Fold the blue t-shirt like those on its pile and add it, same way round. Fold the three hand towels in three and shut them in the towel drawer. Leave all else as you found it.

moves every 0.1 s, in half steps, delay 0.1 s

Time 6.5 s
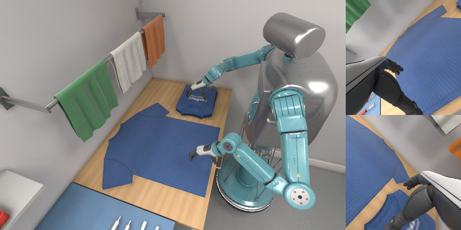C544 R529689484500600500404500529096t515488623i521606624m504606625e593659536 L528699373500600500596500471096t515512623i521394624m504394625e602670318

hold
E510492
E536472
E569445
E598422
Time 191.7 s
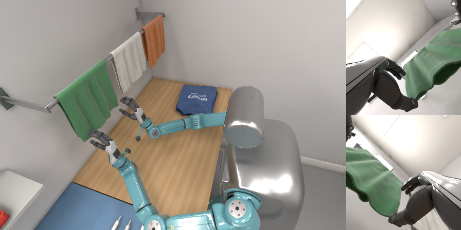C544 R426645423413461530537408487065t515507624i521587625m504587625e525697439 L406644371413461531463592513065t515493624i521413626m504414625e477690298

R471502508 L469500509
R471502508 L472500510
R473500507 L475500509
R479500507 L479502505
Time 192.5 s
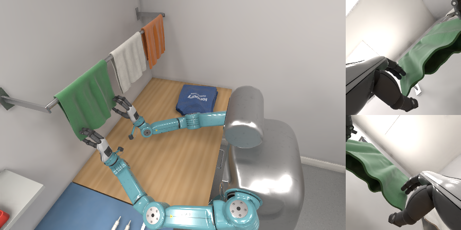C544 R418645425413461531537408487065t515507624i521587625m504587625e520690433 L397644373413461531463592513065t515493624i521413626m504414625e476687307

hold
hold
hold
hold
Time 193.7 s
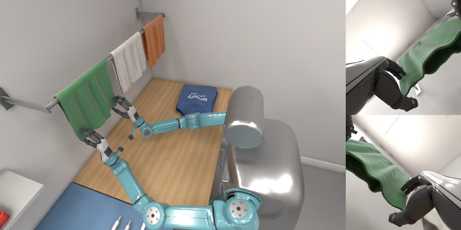C544 R418645425413461531537408487060t515509624i521584625m504585625e520690433 L397644373413461531463592513061t515490624i521414626m504416625e476687307

Rt500505500i500495500m500495500 Lt500495500i500504500m500505500
Rt500504500i500495500m500495500 Lt500496500i500504500m500505500
Rt500504500i500495500m500495500 Lt500496500i500504500m500505500
Rt500504500i500495500m500496500 Lt500496500i500505500m500505500
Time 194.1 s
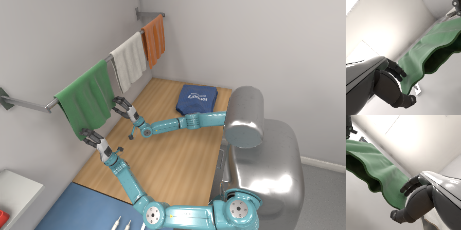C544 R418645425413461531537408487047t515516624i521578625m504578625e520690433 L397644373413461531463592513048t515484624i521420626m504423625e476687307

Rt500504500i500495500m500496500 Li500505500m500505500
Rt500504500i500495500m500496500 Lt500496500i500505500m500505500
Rt500504500i500495500m500496500 Lt500496500i500506500m500505500
Rt500504500i500495500m500496500 Lt500496500i500506500m500505500
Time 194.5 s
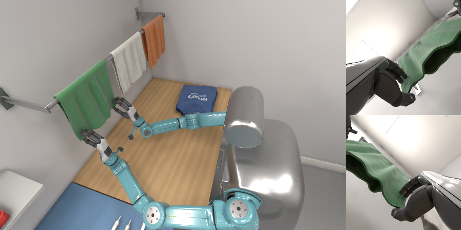C544 R418645425413461531537408487037t515520624i521572625m504573625e520690433 L397644373413461531463592513038t515480624i521426626m504429625e476687307

Rt500504500i500495500m500496500 Lt500496500i500506500m500505500
Rt500504500i500495500m500496500 Lt500496500i500507500m500505500
Rt500504500i500495500m500496500 Lt500496500i500507500m500505500
Rt500504500i500495500m500496500 Lt500496500i500507500m500505500
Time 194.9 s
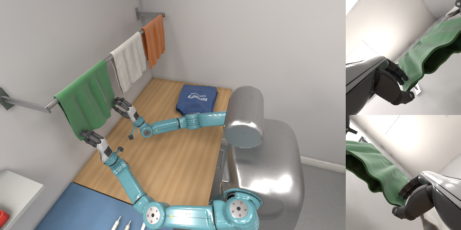C544 R418645425413461531537408487027t515525624i521565626m504568625e520690433 L397644373413461531463592513026t515475624i521434626m504435625e476687307

Rt500504500i500495500m500496500 Lt500495500i500507500m500505500
Rt500504500i500494500m500496500 Lt500495500i500507499m500505500
Rt500505500i500494500m500496500 Lt500495500i500507499m500505500
Rt500505500i500494500m500496500 Lt500495500i500506500m500505500
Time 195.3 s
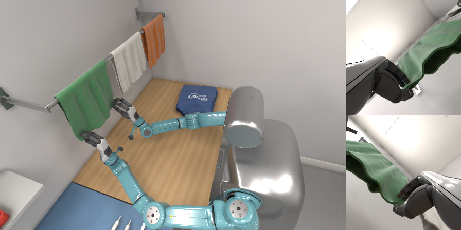C544 R418645425413461531537408487018t516528624i521560626m504564625e520690433 L397644373413461531463592513015t515471625i521442625m504440625e476687307

Rt499505500i500494500m500496500 Lt500495500i500505500m500505500
Rt499505500i500494500m500496500 Lt500495500i500505500m500505500
Rt500505500i500494499m500496500 Lt500495500i500506499m500505500
Rt500505500i500493498m500496500 Lt500494500i500506499m500505500
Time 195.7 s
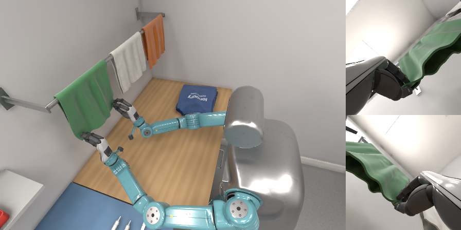C544 R418645425413461531537408487005t515535625i521552626m504558625e520690433 L397644373413461531463592513003t516465625i522448626m504447626e476687307

Rt500505500m500496501 Lt499493500m500505500
Rt500506500m500495500 Lt499495499i499504499
Rt500504499m500495500 Lt501481493i498513495m500507496
Rt500502499i499499500m500494499 Lt503466485i497522489m501512493
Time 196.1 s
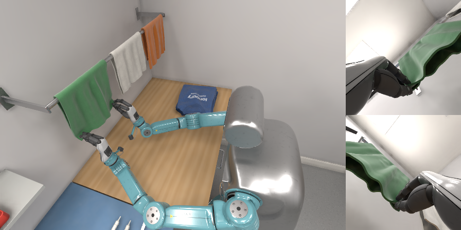C544 R418645425413461531537408487002t515536626i522551626m504554626e520690433 L397644373413461531463592513001t515465626i521449626m504450626e476687307

Rm500494499 Lt505457477i496528484m501515491
Rm500494499
Rt502519494i499489496m500496498
Rt504533486i498480490m500492494 Li496528485
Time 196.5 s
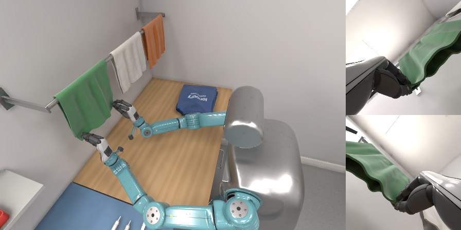C544 R418645425413461531537408487000t514535625i521550626m504549626e520690433 L397644373413461531463592513000t515464625i522449626m505451626e476687307

Rt506543478i497474486m501489492
hold
hold
R498500501m503489494
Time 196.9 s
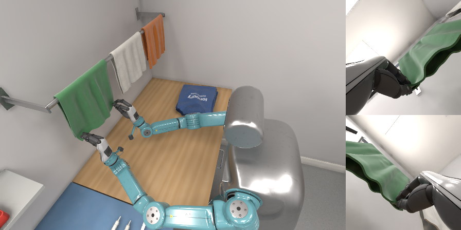C544 R418645425413461531537408487000t513543623i521548625m502549624e520690433 L397644373413461531463592513000t515464625i522450626m505451625e476687307

hold
R500500500
Rm499485492
hold
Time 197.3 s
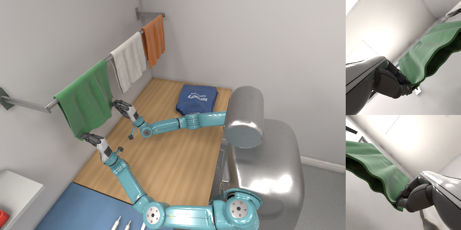C544 R418645425413461531537408487000t513543623i522548625m506551625e520690433 L397644373413461531463592513000t515464625i522450626m505451625e476687307

hold
Ri497477487
L500502500
hold
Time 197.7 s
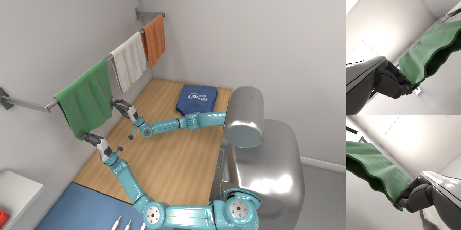C544 R418645425413461531537408487000t512544623i521547624m503550625e520690433 L397644373413461531463592513000t515464625i522450626m505451625e476687307

Ri497477487
hold
hold
Rt508535481
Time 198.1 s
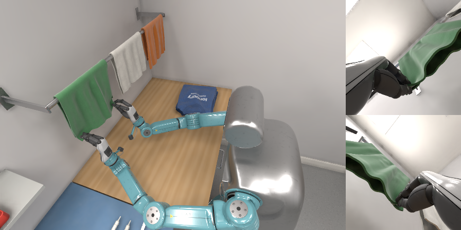C544 R418645425413461531537408487000t512544623i521546624m503550625e520690433 L397645373413461531463592513000t515464625i522450626m505451625e476687307

hold
Rm503486493
Rt508535480i496476486
hold
hold
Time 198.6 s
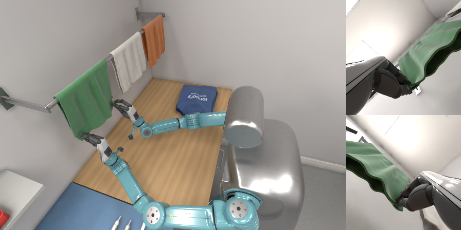C544 R418645425413461531537408487000t512545623i522547624m502550625e520690433 L397645373413461531463592513000t515464625i522450626m505451626e476687307

hold
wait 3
R509500497 L509498497
R521498493499500498500 L521496493499500498500e498506471
R528494490499500496500 L528496490499500496500e499510460
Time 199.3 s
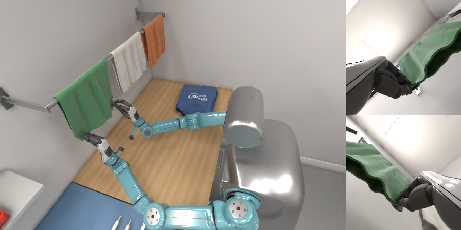C544 R420645424413462531536408488000t512545623i522547624m502550625e521692435 L399644373413462531464592513000t515464625i522450626m505451626e476687304

R533492491499500496500 L534494488499500496500e503512459
R538494489499500496500 L538492487499500496500
R542492486499500496500 L540492486499500496500
R542492486501500496500 L540492486499500496500
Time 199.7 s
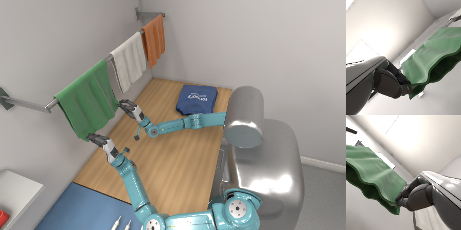C544 R428644422412465531533406489000t512545623i522547624m503549625e527699440 L407643370412465531467594512000t515464625i522450626m505451625e477691295

R540492486499500496500t508535480 L540492486499500496500
R538494489m503486492 L538492487497500497500
R536494487499500498500 L536492487
R528494490499500496500 L530494489499500498500
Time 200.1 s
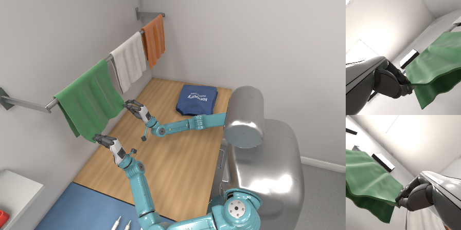C544 R435643419411467531531405489000t513545623i522547625m503550625e530703442 L414641367411468532470595510000t515464625i521450626m505451625e478693290

R523496492 L523496492
R513496495 L513498495499500498500t505457477e500498489
L504500499e498496494
Le498496501
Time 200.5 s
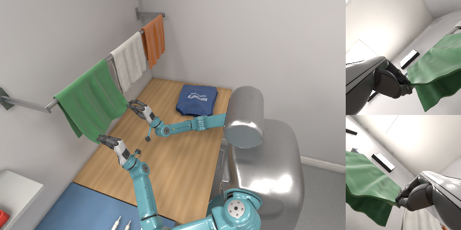C544 R439642418410469531529405490000t513545623i522547625m503550625e533706442 L419641366410469532471595510000t515464625i521450626m505451625e479694286

R500500500
hold
hold
hold
hold
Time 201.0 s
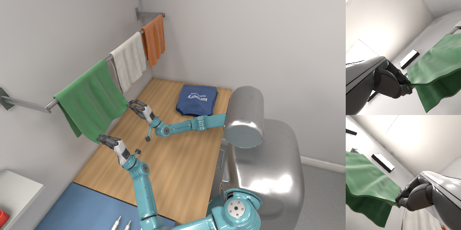C544 R439642418410469531529405490000t513545623i522547625m503550625e533706442 L418641366410469532471595510000t515464625i521450626m505451625e479693286

hold
hold
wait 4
Le511528513
Le522554526
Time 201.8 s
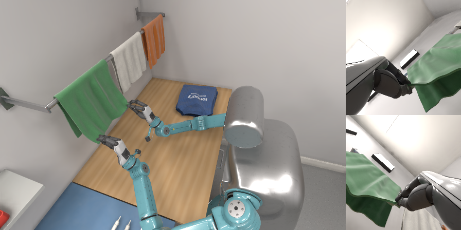C544 R439642418410469531529405490000t513545623i522547625m503550625e533706442 L418641366410469532471595510000t515464625i521450626m505451625e480696287

Le529560534
L500500500e530556538
Le532554544
Le534550548
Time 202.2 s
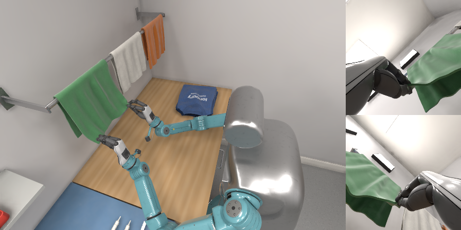C544 R439642418410469531529405490000t513545623i522547625m503550625e533706442 L418641366410470532471595510000t515464625i521450626m505451625e486708295

Le535544551
Le536536553
Le533530552
Le530524549
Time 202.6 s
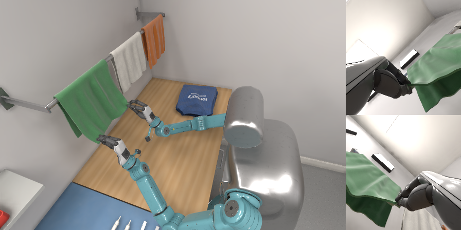C544 R439642418410469531530405490000t513545623i522547625m503550625e533706442 L418641366410470532471595510000t515464625i521450626m505451625e492715303

Le529518547
Le526512544
Le524508538
Le521506535
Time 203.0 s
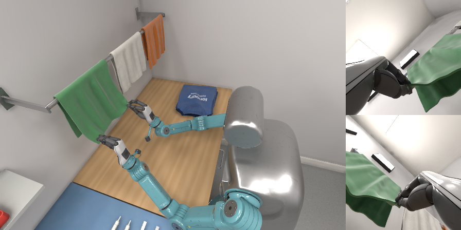C544 R439642418410469531530405490000t513545623i522547625m503550625e533706442 L418641366410469532471595510000t515464625i521450625m505451625e500720315

Le518504532
Le517504530
Le514502529
Le513500525
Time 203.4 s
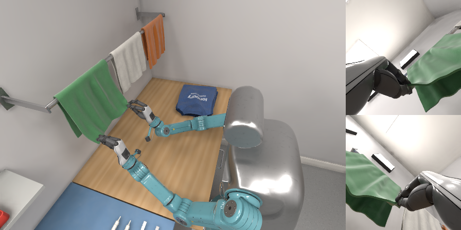C544 R439642418410469531529405490000t513545623i522547625m503550625e533706442 L418641366410470532471595510000t515464626i521450625m505451625e503720320

Le512498523
Le512498523
Le512498523
R500494500499500496500 L502494499499500498500
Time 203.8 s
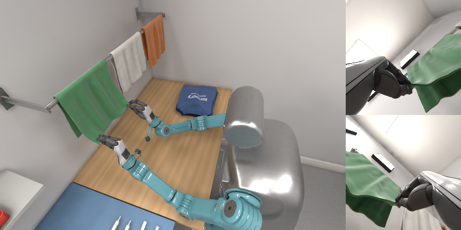C544 R439642418410469531530405490000t513545623i522547625m503550625e533706442 L418641366410469532471595510000t515464626i521450625m505451625e506720326

R503480501497500491500 L504482499497502492500
R504470501497498486500 L507470495496502489500
R506466500497498486500 L509466495495504485500
R508462499495496485500 L508462497494504483500
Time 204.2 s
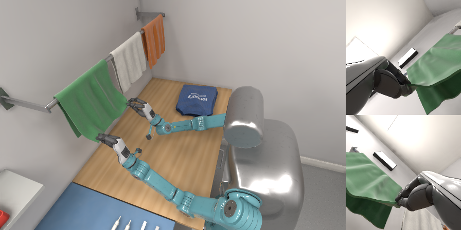C544 R440637418408476531522403492000t513545623i522547625m503550625e533706442 L419637366409476533477597508000t515465626i521450625m505451625e505719327

R508458499494496483500e490480508 L508460497492504484500e477484495
R508454499495496480500e485466518 L509458495492504482500e467480484
R508454499495496479500e483460519 L508456493493504479500e460474482
R508454499492496477500e480454515 L509454495493506479500e457466487
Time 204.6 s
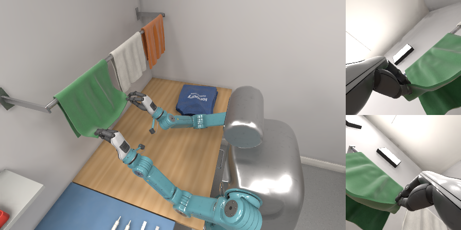C544 R441630418405488529512401496000t513545623i522547625m503550625e531702443 L420630365408488537489599504000t515464626i521451625m505451625e501716326

R506454500491496475500 L511454496490506478500
R506454500493496475500 L511454496490504476500
R508456499493496475500 L509456497490504476500e455442499
R508458499493498473500 L510456499489502474500e452436489
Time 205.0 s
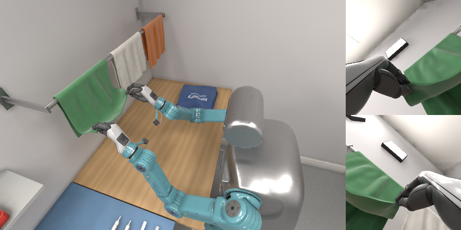C544 R442620417404506526494400502000t513545623i522547625m503550625e526691446 L423620364409506540506600497000t515464625i521450625m505451625e492707325

R508456497493500473500e479424505 L509458497489502474500e450426484
R508456497493500473500e482420504 L509458497489500474500e454422482
R506458498493500473500e484426497 L508460497487500475500e457416481
R506460498493500473500e487426494 L508460499487500475500e463414479
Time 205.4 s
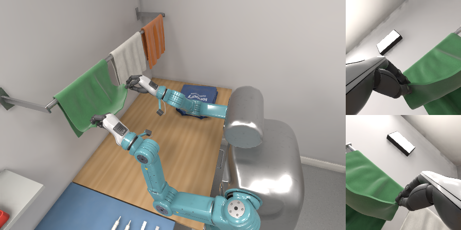C544 R444611417407529525472404507000t512546623i522546624m503550626e521672447 L425611364413529540526596488000t515464625i521451625m505452625e479687321

R507464495493500475500e496420499 L508462497490500476500e469414479
R506464498493500475500t508535480e499424498 L508464497490500476500e478416478
R504468501494500477500e502430493 L506468498490500478500e485420480
R506470498495500479500i496478487e505434496 L506472498491500480500e490426476
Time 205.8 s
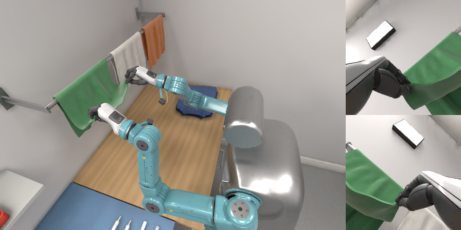C544 R446604416415547523455412512000t512545623i521545624m503551626e520656446 L427604363420547536543588480000t515464625i521451625m505452625e474669317

R504474499495500479500e506440494 L506474498491502480500e493430479
R504476501495500480500e504450488 L504476499492502482500e497436486
R504480501496500482500 L502480499492500484500e502444493
R502482499495500485500 L504482501495500485500e504452494
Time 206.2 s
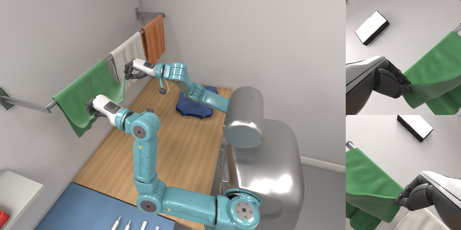C544 R447599416422559521443419515000t512546623i521542623m503551626e521646445 L428599363427559534553581475000t515464625i521451625m505452625e473658314

R502486499495500487500 L504484501495500487500e506458492
R502490499497500492500 L502490499495500491500e504472492
hold
hold
